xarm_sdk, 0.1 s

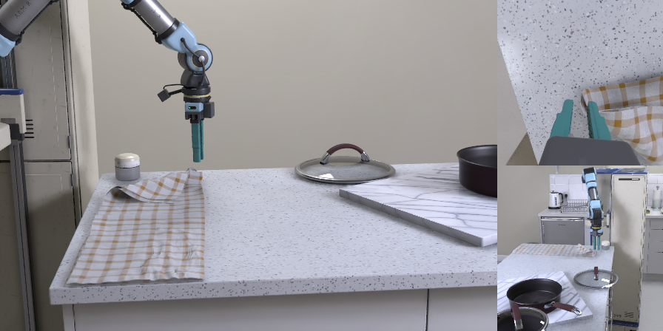R 695 -18 65, 0 1 -100, -18 -98 -1, 18. Camera 839 -1785 477, -1 97 -24, 100 1 -1
arm.set_servo_cartesian([695.1, -17.9, 65.1, -179.7, -0.1, -10.3])
arm.set_gripper_position(190)

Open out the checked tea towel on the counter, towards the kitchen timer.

arm.set_servo_cartesian([694.3, -20.4, 65.8, -179.7, -0.1, -9.8])
